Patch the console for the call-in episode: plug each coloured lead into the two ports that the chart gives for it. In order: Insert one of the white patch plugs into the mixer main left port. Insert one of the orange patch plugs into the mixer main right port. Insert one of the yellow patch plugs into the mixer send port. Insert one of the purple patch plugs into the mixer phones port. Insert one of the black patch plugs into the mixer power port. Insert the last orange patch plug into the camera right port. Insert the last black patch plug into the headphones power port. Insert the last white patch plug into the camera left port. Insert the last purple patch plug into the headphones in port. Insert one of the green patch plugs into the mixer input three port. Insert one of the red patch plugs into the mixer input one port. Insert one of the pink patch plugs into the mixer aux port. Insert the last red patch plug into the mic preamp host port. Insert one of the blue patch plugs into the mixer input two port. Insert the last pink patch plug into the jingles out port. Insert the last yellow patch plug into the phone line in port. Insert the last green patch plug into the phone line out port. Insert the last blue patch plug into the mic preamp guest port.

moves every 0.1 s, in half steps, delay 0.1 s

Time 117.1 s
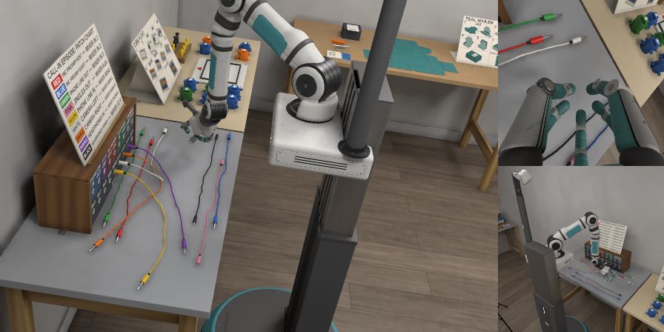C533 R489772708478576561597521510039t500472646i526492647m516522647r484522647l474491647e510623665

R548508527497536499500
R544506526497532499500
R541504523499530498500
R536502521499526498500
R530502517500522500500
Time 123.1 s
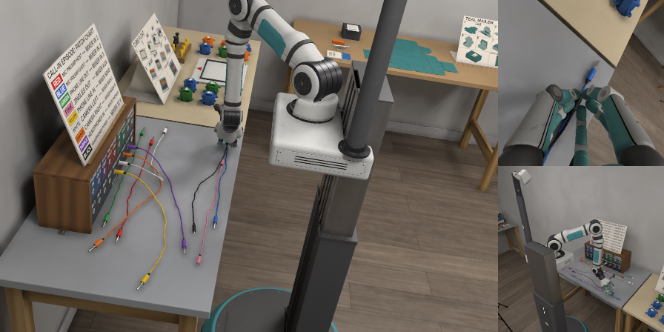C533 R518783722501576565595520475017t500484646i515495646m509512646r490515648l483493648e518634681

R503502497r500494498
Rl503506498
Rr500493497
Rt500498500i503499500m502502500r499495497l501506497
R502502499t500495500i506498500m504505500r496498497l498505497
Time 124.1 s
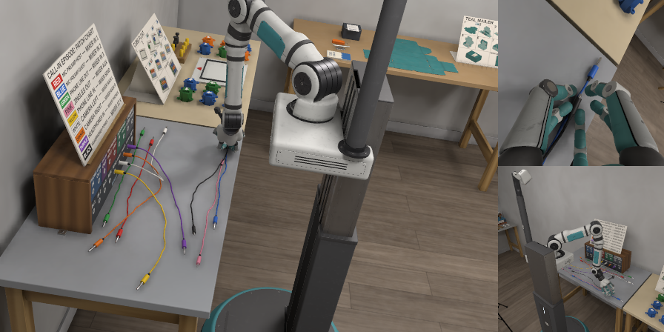C533 R519785722501576565595520475035t500475646i524492646m515520646r483519645l475495645e518636681

R503498501r500501500l499499500
R501500502r502501501l501498501
R501502502r503501501l502497501
R502504499
R504504499l502499501
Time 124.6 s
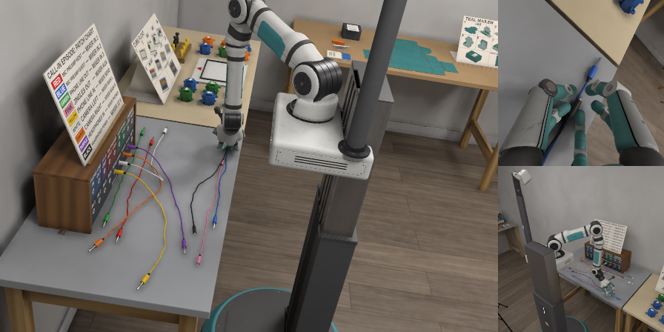C533 R519786723501576565595520475036t500475646i524492647m515521646r484521646l474493646e518637682

R501504497
R501504497
hold
hold
R502500499
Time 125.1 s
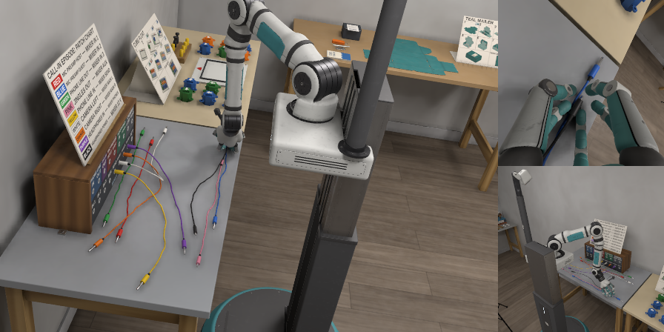C533 R519787722501576565595520475035t500475646i524492647m515521646r485521646l476492647e518638682

hold
hold
R501498497r500499501
R502496495
R502496493
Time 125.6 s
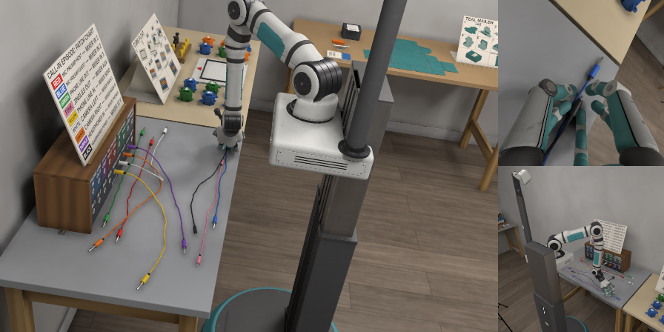C533 R519787722501576565595520475035t500475646i524492647m515521646r485521646l476492647e518638682

R502498493
R502500495
R502500495
hold
hold
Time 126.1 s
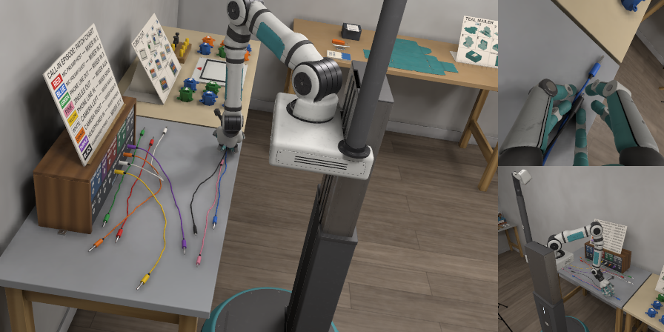C533 R519787721501576565595520475035t500475646i524492647m515521646r485520647l476492647e517638681

hold
R502502499500506500500t500501500i499501500m499499500r502498500l502500500
R502504499498512501500t500505500i495502500m497497500r504495500l505502500
R501506497496514501500t500508500i492503500m495494500r505493500l508503500
R501506497496514500500t500510500i489503500m494492500r505491500l509504500
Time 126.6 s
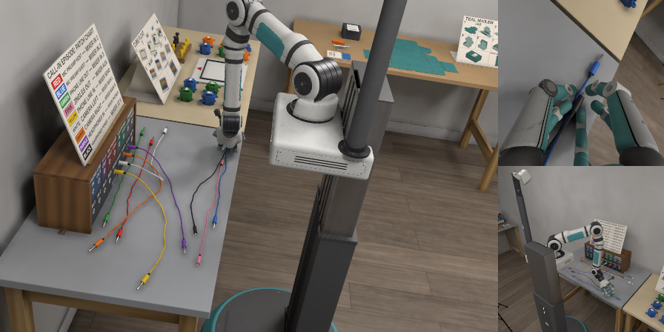C533 R519788721503576565594520471031t500476646i523493647m515520646r488518647l479492646e517638681

R500504496t500510500i490503500m493491500r498500500l498500500
R501502497t500505498i492503496m495493496r504491495l508505496
R503502497t500513493i481506488m489485489r511480487l520509488
Rt500518487i474509478m485478479r517471478l530513479
R502498499t500519487i474509479m485479480r517470476l530514477
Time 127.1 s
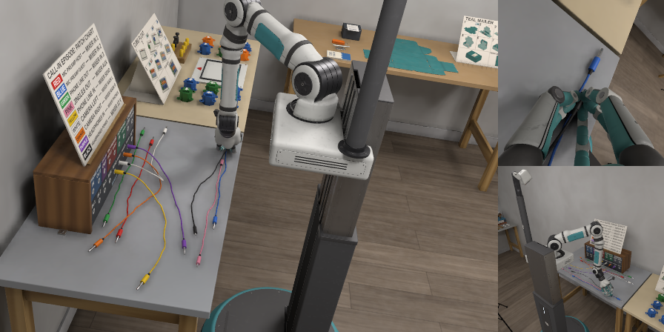C533 R519789720508578563592519465007t500489644i509497644m506508643r496513645l488492645e515639680

hold
Ri476508480
R502496499
hold
R502496499
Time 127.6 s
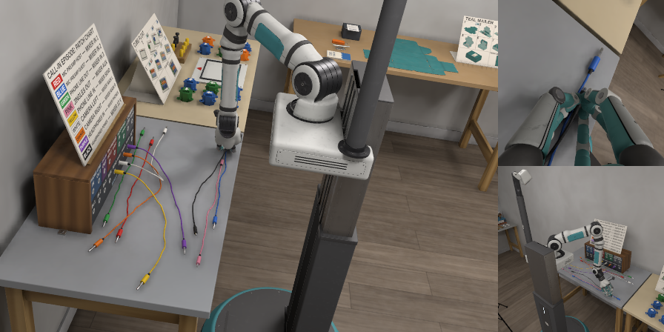C533 R519789720508578563592519465004t500491643i508497643m505506642r497513645l490492645e515638680

R502494499
R501492497
R501488497
R502484499
R502478499
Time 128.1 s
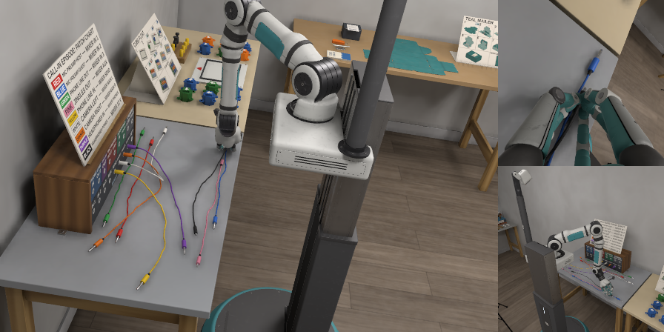C533 R519787720508578563592519465004t500491643i508497643m505506642r497513645l490492645e516637679

R502472499
R502470499
R502474499
R504484499
hold
